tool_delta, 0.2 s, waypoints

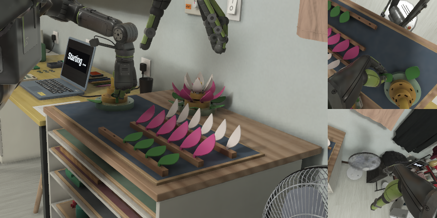R 33 106 711, 0 100 -1, 100 0 8, 96, tips 15 -12 123, 21 106 124, 4 106 125, -13 107 122, -28 104 102. L -147 404 1486, -15 75 64, -15 -66 73, 0, tips 15 -41 124, 23 -52 125, 7 -53 124, -10 -43 56, -22 -42 51. Base. Camera 493, 1 29 96, 100 -4 0

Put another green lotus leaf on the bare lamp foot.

R500499500500501500500 L500495507486499499500t502483494i499507497m498505497r501501501l501501501 B501500500
